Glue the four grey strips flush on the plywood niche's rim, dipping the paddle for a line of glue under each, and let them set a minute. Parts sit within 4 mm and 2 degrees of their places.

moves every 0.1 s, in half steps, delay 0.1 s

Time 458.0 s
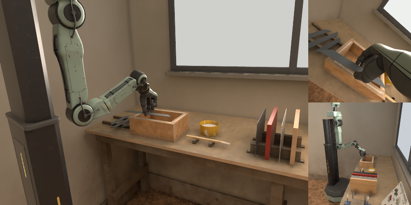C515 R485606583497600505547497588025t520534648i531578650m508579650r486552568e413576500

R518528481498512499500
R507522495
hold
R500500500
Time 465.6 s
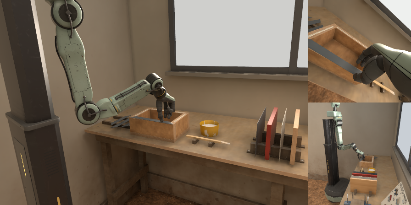C515 R507609568498600505554497584038t519528649i531585650m508584650r486548580e421576504

hold
hold
R500510500
R498518499501500498500
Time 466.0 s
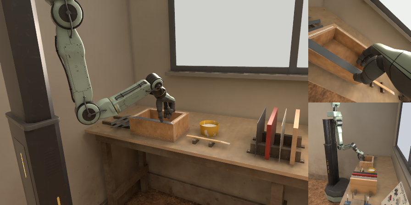C515 R507609568498600505554497584038t519528649i531585650m508584650r486548580e421576504

R497520498
R498516499t500502500i500498500m500499500
R501512498t500505500i500494500m500496500
R501508498t500505500
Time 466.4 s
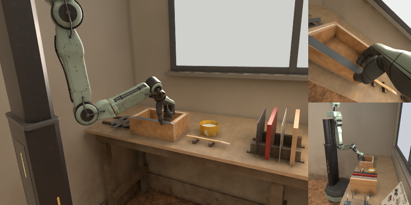C515 R507613567498600505554497584036t519528649i531584650m508584649r486548580e419576503

Rt500505500i500494500m500496500
Rt500499500i500499500m500496500
Rt500503499i499498499m500499500
Rt501507498i499496499m500498499r500500498
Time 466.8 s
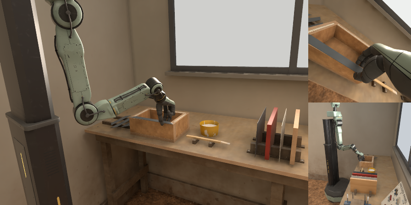C515 R507614567498600505554496584030t519531649i531580651m508580650r486548580e419576503

Rt501512497i499494498m500496498r500500496
Rt501513497i499493498m500495498
Rr500500496
Rr500500497
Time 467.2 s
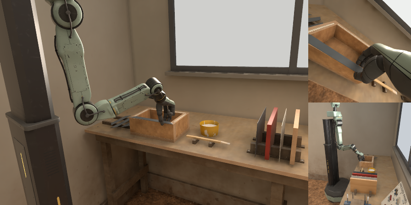C515 R507614567498600505554497584028t520532648i531579650m508580649r486548576e419576503

Rr500500497
Rr500501497
Rr500501497
Rr500501497
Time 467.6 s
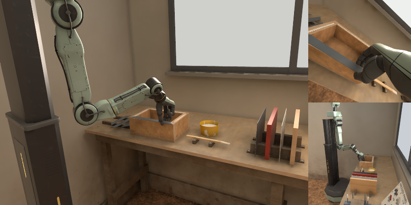C515 R507614567498600505554497584028t520532648i530579650m508580649r486549572e419576503

Rr500501497
Rr500501497
Rr500501498
Rr500502498
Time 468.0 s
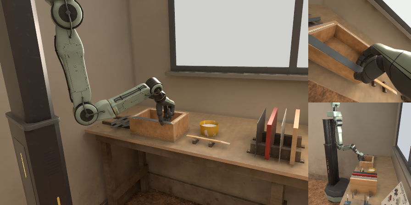C515 R507614567498600505554497584028t520532648i530579650m508580649r486550568e419576503

hold
hold
hold
hold
